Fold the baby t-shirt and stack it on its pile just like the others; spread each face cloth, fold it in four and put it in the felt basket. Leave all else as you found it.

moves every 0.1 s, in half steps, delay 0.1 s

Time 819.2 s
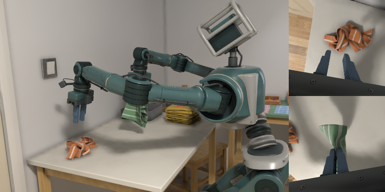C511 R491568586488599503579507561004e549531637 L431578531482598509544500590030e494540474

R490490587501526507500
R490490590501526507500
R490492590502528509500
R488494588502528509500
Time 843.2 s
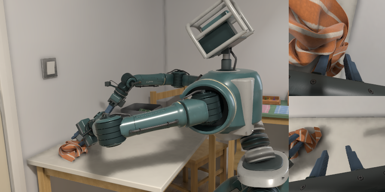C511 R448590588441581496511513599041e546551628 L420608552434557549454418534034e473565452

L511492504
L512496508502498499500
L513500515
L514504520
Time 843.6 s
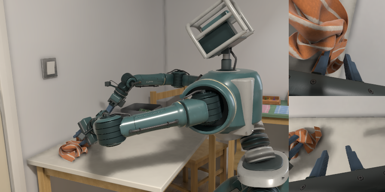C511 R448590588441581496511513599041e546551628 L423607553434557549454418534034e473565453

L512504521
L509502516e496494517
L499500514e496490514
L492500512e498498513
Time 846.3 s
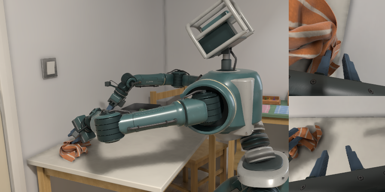C511 R448590588441581496511513599041e546551628 L416605555434558548453418534024e472563456

L502508499500502500484
L505510496
L506510495
L505508496
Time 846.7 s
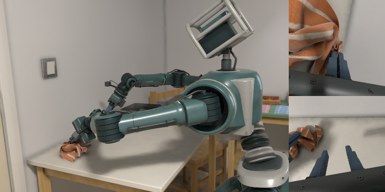C511 R448590588441581496511513599041e546551628 L416607555435558549454418535002e472564456

hold
hold
hold
hold
L510496494502500496500
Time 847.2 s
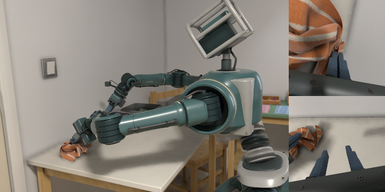C511 R448590588441581496511513599041e546551628 L417608554435558549454418535002e472565455

L522494486503502495500
L526494481504504492500
L529496481505506488500
L529496481504506486500
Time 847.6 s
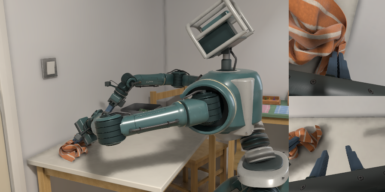C511 R448590588441581496511513599041e546551628 L421607551439560551450420534002e473564451

L530496480502506487500
L530498480501506486500
L527498480500506484500
L526498481500506484500e508482475
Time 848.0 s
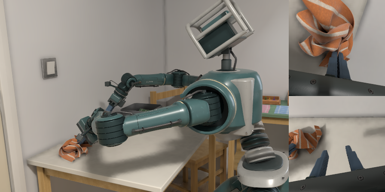C511 R448590588441581496511513599041e546551628 L427606547447565555444425535002e475562444

L527498482500508484500e508484478
L524500482500508484500e507488481
L521500482500506487500e507486481
L520500486500506487500e505490488
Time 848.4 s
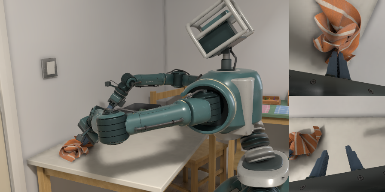C511 R448590588441581496511513599041e546551628 L432605543458570557438431538002e477559439

L518500487500506487500
L514498488500504487500
L511500491499504490500
hold
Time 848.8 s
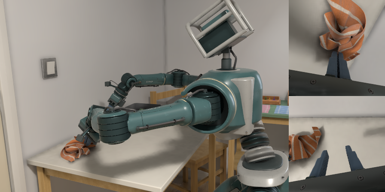C511 R448590588441581496511513599041e546551628 L436605540466574559434437541002e478557436

L502500499
hold
hold
R486502486503496500500
R471504472504494502500
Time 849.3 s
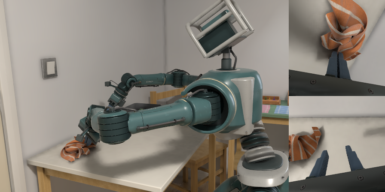C511 R448590588441581496511512599041e546551628 L437605540467574559433438541002e478557436

R461508463504492502500
R455512462504490502500
R452516462507490502500
R451518463507490502500
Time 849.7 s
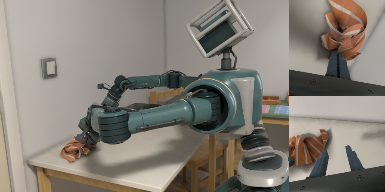C511 R439593580441581495504509600041e539552620 L436605540467574559433438541002e478557436

R450520466505490503500
R452524468504492502500
R453530472
R457532476501498502500
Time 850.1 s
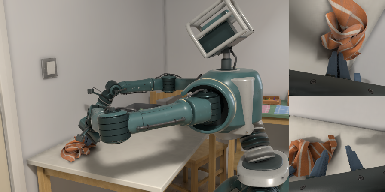C511 R428598573441580494498505600041e531554608 L437605540467574559433438541002e478557436

R463530484
R467528489
R481516493
hold
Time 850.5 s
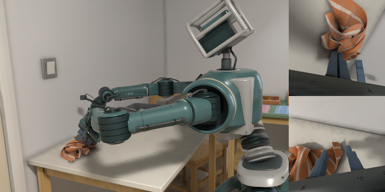C511 R421604569440580494497505600041e526558596 L436605540467574559433438541002e478557436

R498500501
hold
hold
R492504499
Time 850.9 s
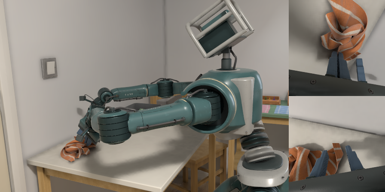C511 R420604569440580494497505600041e525558595 L436605540467574559433438541002e478557436

R483508499
R479512497
R476514497500502500496
R479520497
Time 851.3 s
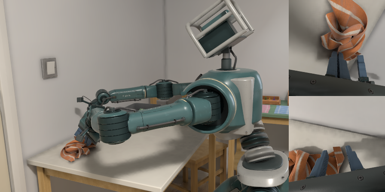C511 R416607569440580495498505600037e523560585 L436605540467574559433438541002e478557436

R486520496
hold
R497504500
hold
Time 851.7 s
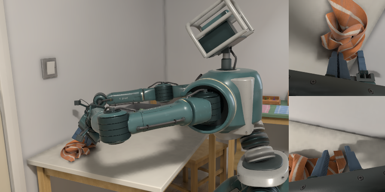C511 R414609568440580495498505600037e522560576 L436605540467574559433438541002e478557436

hold
hold
R497500503497504503500
R496502501492508506497
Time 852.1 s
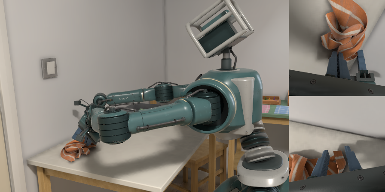C511 R414609568440580495498505600037e522560575 L436605540467574559433438541002e478557436

R494506500491512508500
R494508500491512508500
R493506498492512509500
R496504501492510506500
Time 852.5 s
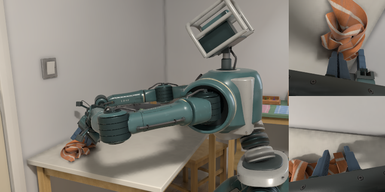C511 R413610568435576495506512599034e523562581 L436605540467574559433438541002e478557436

hold
hold
hold
R500502500500500500484
hold
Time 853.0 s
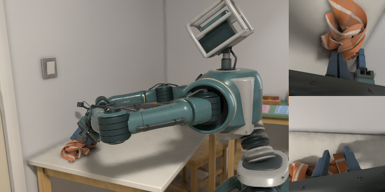C511 R412611569433574495509514599034e523563583 L436605540467574559433438541002e478557436

hold
hold
hold
hold
R500498500500500500491
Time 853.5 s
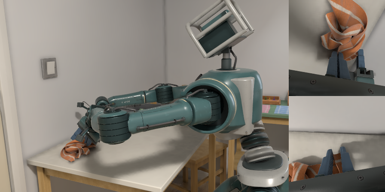C511 R412611569433574495509514599018e523563583 L436605540467574559433438541002e478557436

R500498500500500500491
R500500500501500502492
R500500500500500500495
hold
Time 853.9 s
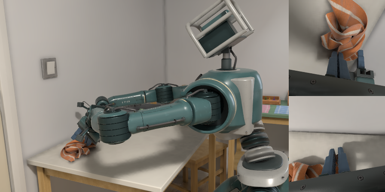C511 R412611568433574496509514599003e523563583 L436605540467574559433438541002e478557436

R500500500500500500500
hold
hold
hold
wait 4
